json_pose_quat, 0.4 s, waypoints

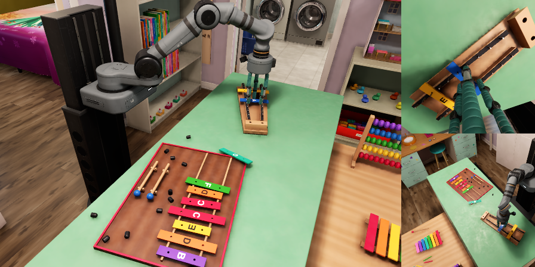R 582 297 51, 0 0 -100, 37 -93 0, 47. Base. Camera 877 -822 665, -36 73 -58, 89 46 2
{"arm": {"position": [0.582, 0.297, 0.051], "rotation": [0.001, 0.983, 0.186, 0.002], "gripper": 0.047}, "base": [0.000, 0.000, 0.000]}

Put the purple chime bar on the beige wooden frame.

{"arm": {"position": [0.585, 0.283, 0.075], "rotation": [0.001, 0.983, 0.184, 0.001]}}
